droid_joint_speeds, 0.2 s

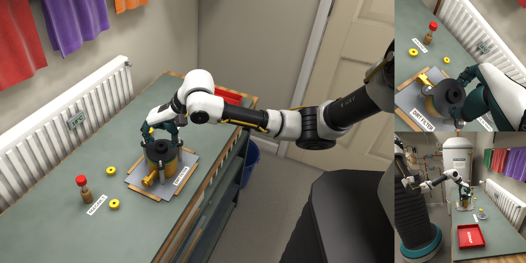R joints 5 30 106 20 -74 17, 468 -384 144, 0 0 -100, 99 -16 0, 50, tips 15 14 125, 24 79 125, 6 79 125, -10 41 66, -21 39 60. Torso joints 447. Base. Camera 336 233 756, 3 -74 -67, -100 -6 2

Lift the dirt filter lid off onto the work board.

[-0.04, -0.04, -0.10, -0.04, 0.15, -0.04, 0.48, 0.000, 0.000, 0.000, 0.000, 0.000, 0.000, 0.000, 0.000, 0.000, 0.000, 0.000, 0.000, 0.000, 0.000, 0.000, 0.000, 0.000, 0.000, 0.00]
